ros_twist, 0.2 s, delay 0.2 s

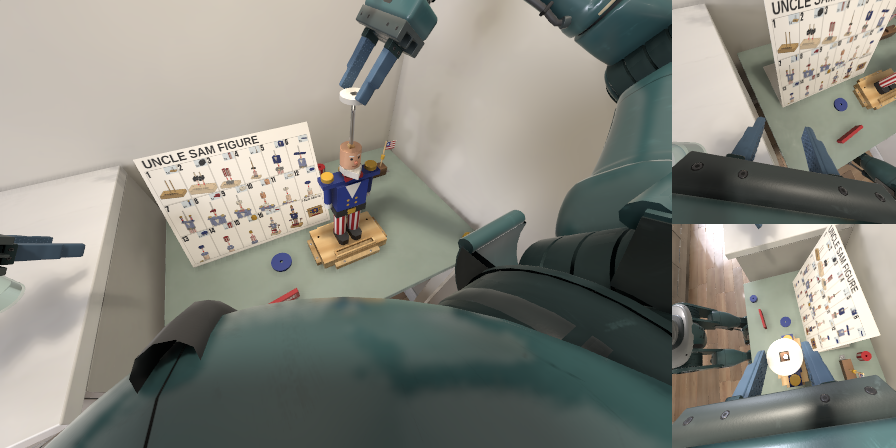R 432 -256 426, 5 56 -82, 100 -7 1, 47. L 467 253 282, 43 -36 -83, -65 -76 -1, 52. Base. Head -29 52. Camera 96 -36 574, 54 -30 -78, -48 -88 0

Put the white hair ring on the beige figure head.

right_twist: {linear: {x: 0.000, y: 0.001, z: -0.073}, angular: {x: 0.00, y: 0.00, z: 0.00}}
right_gripper: {position: 0.038}
left_twist: {linear: {x: 0.000, y: 0.000, z: 0.000}, angular: {x: 0.00, y: 0.00, z: 0.00}}
left_gripper: {position: 0.052}
cmd_vel: {linear: {x: 0.000, y: 0.000}, angular: {z: 0.00}}
head: {pan: 0.00, tilt: 0.00}
